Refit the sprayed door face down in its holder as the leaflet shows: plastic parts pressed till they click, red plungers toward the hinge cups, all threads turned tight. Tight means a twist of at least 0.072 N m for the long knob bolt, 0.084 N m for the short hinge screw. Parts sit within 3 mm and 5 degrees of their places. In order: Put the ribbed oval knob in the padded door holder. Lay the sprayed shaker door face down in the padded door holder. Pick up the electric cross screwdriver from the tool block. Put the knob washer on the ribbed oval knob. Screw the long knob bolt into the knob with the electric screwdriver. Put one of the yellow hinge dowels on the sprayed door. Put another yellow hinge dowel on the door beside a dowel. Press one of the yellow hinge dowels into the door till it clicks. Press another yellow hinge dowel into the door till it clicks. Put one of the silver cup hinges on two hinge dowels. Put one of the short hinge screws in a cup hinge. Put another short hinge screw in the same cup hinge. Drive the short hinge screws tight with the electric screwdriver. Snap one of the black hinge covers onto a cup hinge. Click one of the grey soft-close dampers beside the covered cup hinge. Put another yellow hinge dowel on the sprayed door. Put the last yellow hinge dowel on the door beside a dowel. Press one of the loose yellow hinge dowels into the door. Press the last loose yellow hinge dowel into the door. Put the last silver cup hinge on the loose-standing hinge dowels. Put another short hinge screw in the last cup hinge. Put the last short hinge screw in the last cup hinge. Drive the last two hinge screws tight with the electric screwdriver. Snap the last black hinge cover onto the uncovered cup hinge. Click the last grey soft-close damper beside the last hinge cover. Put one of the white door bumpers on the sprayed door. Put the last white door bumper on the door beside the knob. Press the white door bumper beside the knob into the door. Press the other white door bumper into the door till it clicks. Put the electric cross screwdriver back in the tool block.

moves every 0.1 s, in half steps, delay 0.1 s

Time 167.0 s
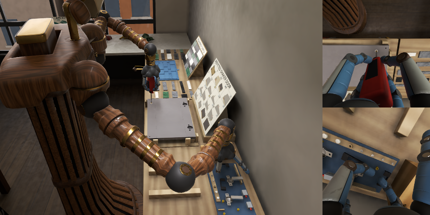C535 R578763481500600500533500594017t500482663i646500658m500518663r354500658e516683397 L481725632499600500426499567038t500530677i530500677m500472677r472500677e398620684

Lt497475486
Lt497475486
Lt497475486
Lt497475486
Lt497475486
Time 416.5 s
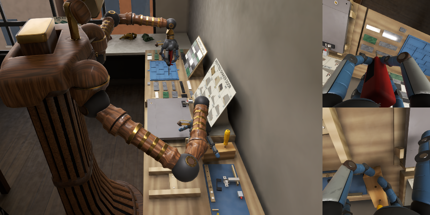C535 R552752511500600500575499566017t500482663i645500659m500518663r354500658e522690414 L515706701498600500407498538035t500530676i527498676m499475676r473501676e413621684

R514506395499486503500e463486426
R514506395500484500500e460484427
R514506395500484500500
R514504395498484501500
R512506396498484501500
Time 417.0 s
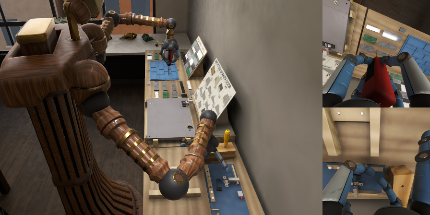C535 R556754483500600500564500576017t500482663i645500659m500518663r354500658e510686391 L515706701498600500407498538035t500530676i527498676m499475676r473501676e413621684

R514506395500484500500e456476441
R514506395500484500500
R514506395500486500500
R514504395500486500500
R514504395497484499500e458478460
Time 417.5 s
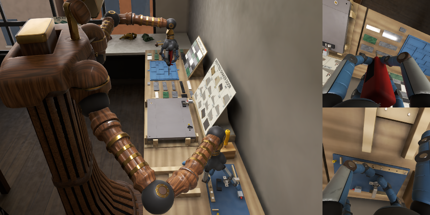C535 R561756455500600501552500585017t500482663i645500659m500518663r354500658e496681375 L515706701498600500407498538035t500530676i527498676m499475676r473501676e413621684

R512506396497484499500e461476463
R512506396500484500500e460478465
R512506396500484500500e462484471
R513508404500486500500e469486477
R511512416500488500500e475492483
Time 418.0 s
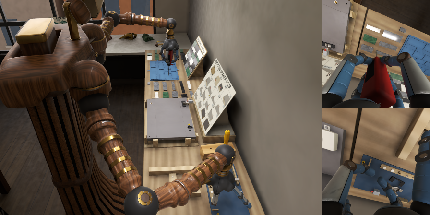C535 R565758427499600500538500593017t500482663i645500659m500518663r354500658e483676364 L515706701498600500407498538035t500530676i527498676m499475676r473501676e413621684

R507518442499492498500e487498492
R501526474
R498524494
hold
hold
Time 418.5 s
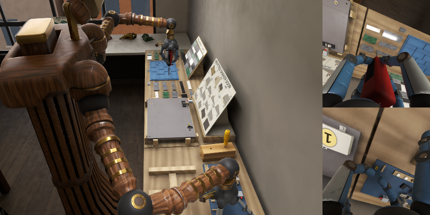C535 R566763417500600500533500594017t500482663i645500659m500518663r354500658e479676361 L515706701498600500407498538035t500530676i527498676m499475676r473501676e413621684

hold
hold
hold
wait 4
R497516497 Lt499477486m502531480
R495532498 Lt499477486
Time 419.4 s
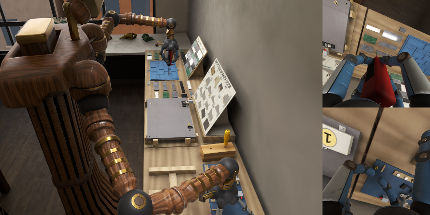C535 R566763417500600500533500594017t500482663i645500659m500518663r354500658e479676362 L515706701498600500407498538035t500530676i527498676m499475676r473501676e413621684

R495530498 Lt499477486
R496522499 Lt499477487
R497518499
R497514499
R497508499
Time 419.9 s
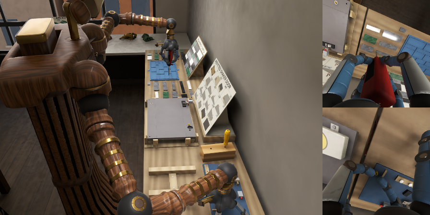C535 R566771417500600500533500594017t500482663i645500659m500518663r354500658e478680363 L515706701498600500407498538035t500530676i527498676m499475676r473501676e413621684

hold
hold
R499498498t500503500i501500499m500497500
Rt500505500m500495500
Rt500505500
Rt500505500m500495500
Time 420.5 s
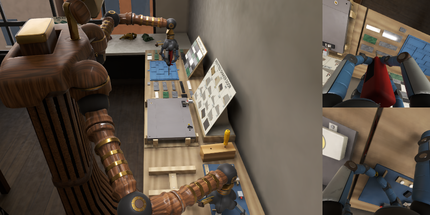C535 R566772417500600500533500594012t500485663i644500659m500516663r354500658e478681363 L515706701498600500407498538035t500530676i527498676m499475676r473501676e413621684

Rt500505500m500495500
Rt500505500m500495500
Rt500500499m500499500
Rt500501498i501500499m500498497r502500502
Ri499500500r503500503
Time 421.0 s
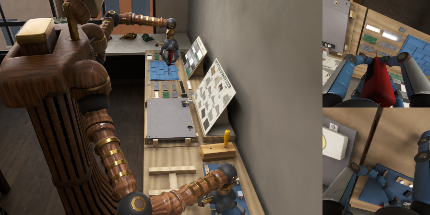C535 R566771417500600500533500594002t500490664i644500660m500512664r354500658e478680363 L515706701498600500407498538035t500530676i527498676m499475676r473501676e413621684

Rm500498498
Rt500501499
R497496499
R497482499i504500497r501500501
R498466501
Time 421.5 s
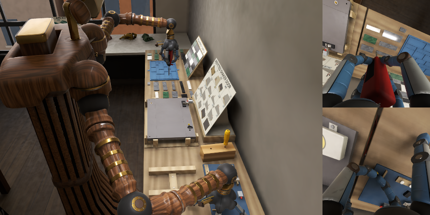C535 R566771417500600500533500594003t500489663i638500665m500512663r357500660e478680363 L515706701498600500407498538035t500530676i527498676m499475676r473501676e413621684

R498458505500502500500e512478498
R496462514e515478499
R493472534500506500500
R490482556500510500500
R487488579500514500500
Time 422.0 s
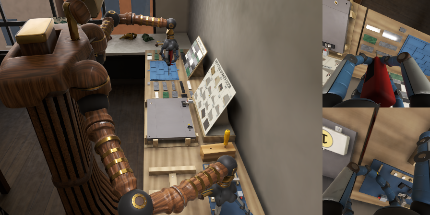C535 R565762421500600500536500593003t500489663i642500661m500512663r358500661e480676362 L515706701498600500407498538035t500530676i527498676m499475676r473501676e413621684

R484490593501516502500e545514531
R482490600501516502500
R482490600500516500500
R484490599500518500500
R484490599500518500500e553518549
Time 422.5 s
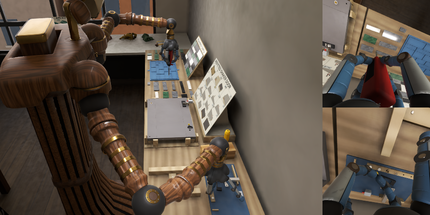C535 R561759446500600499549500587003t500489663i642500661m500512663r358500661e490681370 L515706701498600500407498538035t500530676i527498676m499475676r473501676e413621684

R482490600502516499500e552516552
R484490599502516499500e551520554
R484490599503516501500e553520560
R481490598501516502500
R483490597500516500500
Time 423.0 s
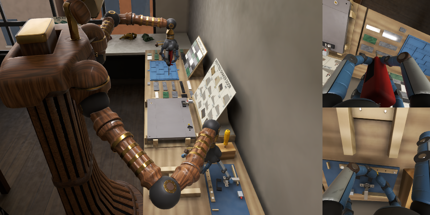C535 R557757474500600500563500578003t500489663i642500661m500512663r358500661e503686384 L515706701498600500407498538035t500530676i527498676m499475676r473501676e413621684

R484490599502516499500
R484488599502516499500e548516576
R481490598502518499500e547510579
R481490598502518499500
R483490597500516500500
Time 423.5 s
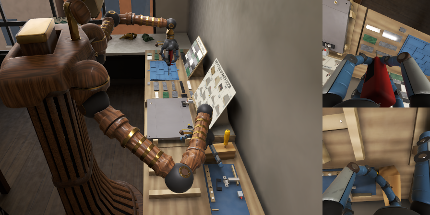C535 R553754502500600500575501566003t500489663i642500661m500512663r358500661e516690404 L515706701498600500407498538035t500530676i527498676m499475676r473501676e413621684

R484490599502516499500
R482490600502516499500e534504590
R483488597502516499500e532500592
R483488597501516497500e527500594
R481490598501516497500e523500596
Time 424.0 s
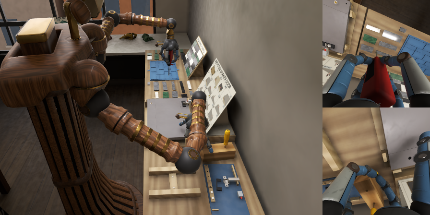C535 R548751529499600499585501553003t500489663i642500661m500512663r358500661e526692428 L515706701498600500407498538035t500530676i527498676m499475676r473501676e413621684

R484490594502516499500e518498593
R486496581502516499500e512500583
R487502566502512499500e504502566
R491516535e499506539
R497524510
